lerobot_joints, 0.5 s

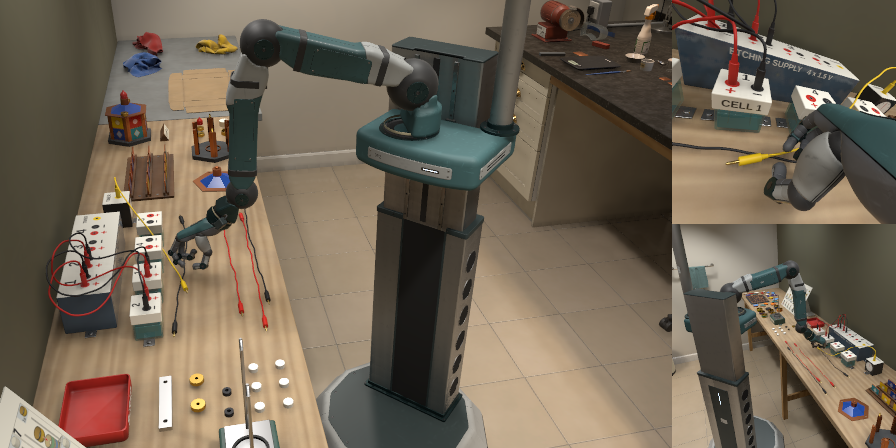R joints 50 67 109 -37 31, 428 -386 30, 33 9 -94, 27 -96 0, 10, tips 18 29 106, 18 65 108, 6 43 74. Torso joints 828. Base. Camera 1353 645 947, -72 -47 -50, -55 83 1
{"j1.pos": 49.6, "j2.pos": 66.9, "j3.pos": 108.5, "j4.pos": -37.0, "j5.pos": 31.4, "grip.pos": 10, "thumb_x.pos": 17.6, "thumb_y.pos": 29.3, "thumb_z.pos": 106.1, "index_x.pos": 17.5, "index_y.pos": 64.8, "index_z.pos": 107.9, "middle_x.pos": 6.0, "middle_y.pos": 43.4, "middle_z.pos": 74.0, "t1.pos": 828.3, "forward.pos": 0.0, "left.pos": 0.0, "turn_left.pos": 0.0}

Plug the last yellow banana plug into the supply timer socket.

{"j1.pos": 48.8, "j2.pos": 67.9, "j3.pos": 107.1, "j4.pos": -36.3, "j5.pos": 31.4, "grip.pos": 14, "thumb_x.pos": 17.6, "thumb_y.pos": 26.4, "thumb_z.pos": 106.0, "index_x.pos": 17.5, "index_y.pos": 67.8, "index_z.pos": 107.9, "middle_x.pos": 5.9, "middle_y.pos": 43.7, "middle_z.pos": 73.9, "t1.pos": 828.3, "forward.pos": 0.1, "left.pos": 0.0, "turn_left.pos": 0.0}
